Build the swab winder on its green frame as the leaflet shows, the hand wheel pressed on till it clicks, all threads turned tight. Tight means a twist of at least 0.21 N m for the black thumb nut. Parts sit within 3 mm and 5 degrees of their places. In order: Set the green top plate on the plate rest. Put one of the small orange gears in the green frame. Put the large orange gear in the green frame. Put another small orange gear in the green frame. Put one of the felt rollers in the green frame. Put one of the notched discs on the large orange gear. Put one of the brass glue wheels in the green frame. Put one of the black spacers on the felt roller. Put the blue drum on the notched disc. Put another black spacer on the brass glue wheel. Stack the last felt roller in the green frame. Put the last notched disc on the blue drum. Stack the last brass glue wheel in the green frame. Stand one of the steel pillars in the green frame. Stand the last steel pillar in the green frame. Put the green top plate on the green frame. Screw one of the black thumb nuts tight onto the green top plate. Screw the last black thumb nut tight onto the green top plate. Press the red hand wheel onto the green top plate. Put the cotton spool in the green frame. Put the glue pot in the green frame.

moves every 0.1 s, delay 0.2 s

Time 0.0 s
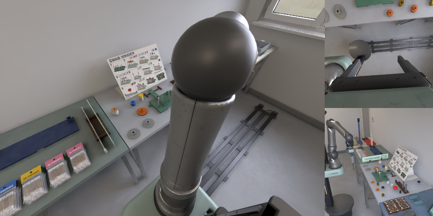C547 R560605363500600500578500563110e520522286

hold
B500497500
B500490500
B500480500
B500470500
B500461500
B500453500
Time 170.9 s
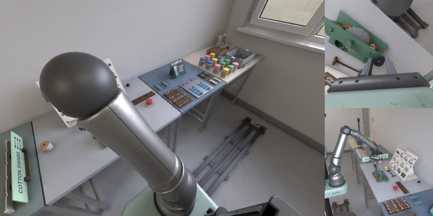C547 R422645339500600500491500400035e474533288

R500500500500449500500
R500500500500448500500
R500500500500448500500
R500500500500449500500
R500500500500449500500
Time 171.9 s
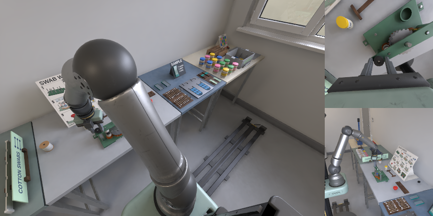C547 R422645339500600500595500530035e482532297

R500500500500449499500
R500500500500448500500
R500500500500448500500
R500500500500449500500
R500500500500449500500
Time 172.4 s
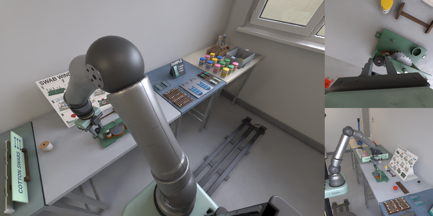C547 R422645339500600500528500596035e485532301

R500500500500448500500
R500500500500448500500
R500500500500449500500
R500500500500449500500
R500500500500448500500
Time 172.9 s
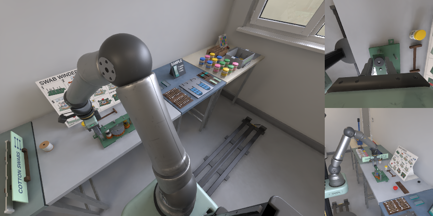C547 R422645339500600500436500577035e488533306

R500500500500448500500e509504514
R500500500500452500500
R500500501500470500500
hold
hold
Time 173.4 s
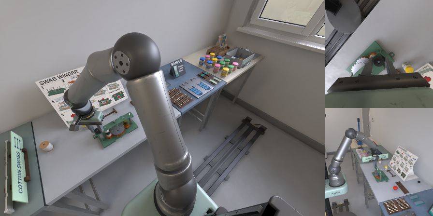C547 R422645339500600500400500491035e492534313

R500501500500500500484
hold
hold
hold
R500500499500504500500
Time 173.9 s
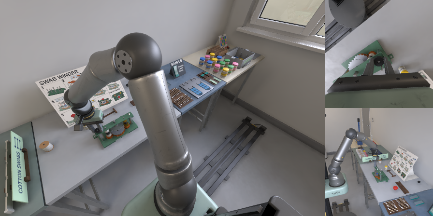C547 R422645339500600500402500482027e492535314

R500500499500522500500
R500500499500540500490
R500500499500549500500
R500500499500551500500
R500500499500551500500
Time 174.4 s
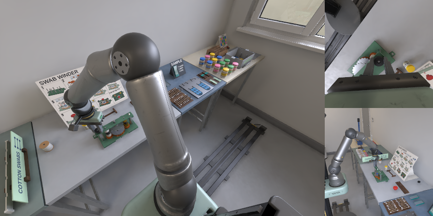C547 R422645339500600500401500513027e491534311

R500500499500551500500
R500500499500551500500
R500500499500551500500
R500500500500550500500
R500500500500550500500
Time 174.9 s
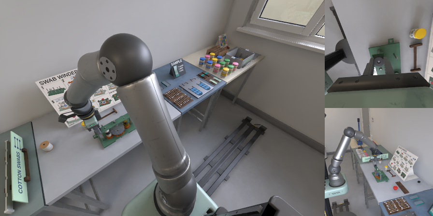C547 R422645339500600500454500589027e487532306

R500500500500551500500
R500500500500547500500
R500500500500530500500
hold
hold
